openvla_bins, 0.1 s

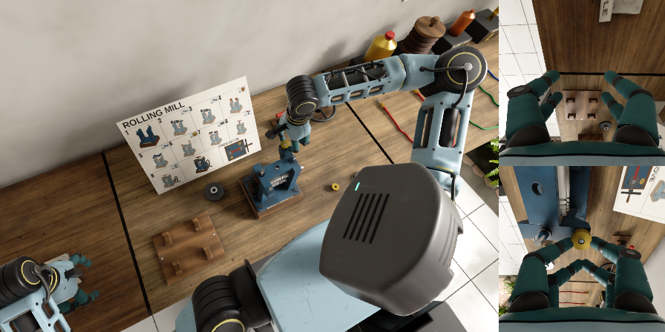R 127 -77 784, 4 36 93, -51 -79 33, 19, tips 18 -18 130, 19 17 131, -19 5 127, -19 -4 127. L -410 286 639, -3 40 91, -44 -83 35, 61, tips 19 39 131, 19 -39 131, -19 -39 131, -19 39 131. Base. Camera 915, 4 -40 -91

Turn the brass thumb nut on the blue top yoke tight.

128 128 128 128 128 128 10 128 118 135 128 142 143 128 138 138 128 118 138 128 128 128 128 128 128 141 128 128 128 128 128 128 128 128 128 128 128 128 128 128 128
